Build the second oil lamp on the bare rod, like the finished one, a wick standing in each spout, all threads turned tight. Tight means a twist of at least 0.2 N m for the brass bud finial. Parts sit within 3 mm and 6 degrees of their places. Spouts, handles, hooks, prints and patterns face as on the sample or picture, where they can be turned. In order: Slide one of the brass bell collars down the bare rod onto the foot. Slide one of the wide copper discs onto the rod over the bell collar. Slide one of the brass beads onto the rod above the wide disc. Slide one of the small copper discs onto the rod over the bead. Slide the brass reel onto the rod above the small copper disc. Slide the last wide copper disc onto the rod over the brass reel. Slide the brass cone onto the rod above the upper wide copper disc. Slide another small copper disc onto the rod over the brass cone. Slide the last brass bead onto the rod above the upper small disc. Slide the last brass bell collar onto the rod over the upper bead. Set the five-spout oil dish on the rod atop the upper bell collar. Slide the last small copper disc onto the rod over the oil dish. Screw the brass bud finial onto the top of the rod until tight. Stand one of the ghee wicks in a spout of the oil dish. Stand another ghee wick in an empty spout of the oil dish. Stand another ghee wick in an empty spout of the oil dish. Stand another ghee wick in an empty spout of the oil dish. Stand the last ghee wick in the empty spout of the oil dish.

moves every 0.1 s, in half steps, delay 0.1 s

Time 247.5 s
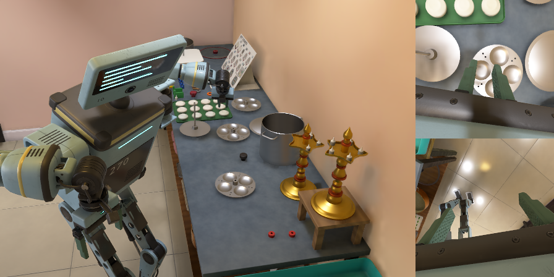C531 R433693443499600501444500417110e357635446 L523746730504590543600500490027e445681699

B473529492
B471532491
B469534491
B468535491
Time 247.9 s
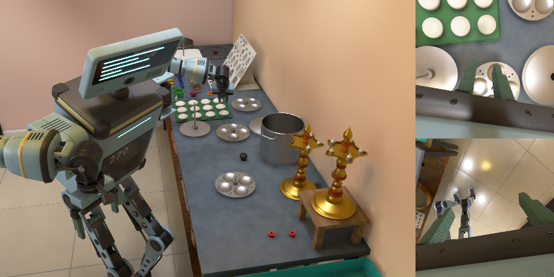C531 R426693463499600500442500418110e350635470 L525746747506590543599500487027e446681719

B467536491
B466536491
B466536491
B468535491
